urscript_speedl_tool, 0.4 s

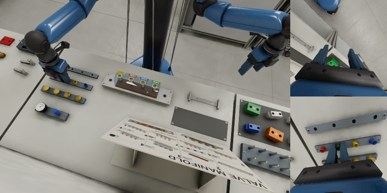R -347 658 410, 0 100 0, 96 0 -30, 14. L 461 568 414, 0 100 0, 95 0 30, 64. Base. Camera 1534, 3 90 44, 100 -3 0

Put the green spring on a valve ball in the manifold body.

speedl(in_tool([0.014, 0.097, -0.111, 0.00, -0.01, 0.00]), a=5) # right
rq_move(255) # right
speedl(in_tool([0.000, 0.000, 0.000, 0.00, 0.00, 0.00]), a=5) # left
rq_move(82) # left
set_base([0.000, 0.000, 0.000])
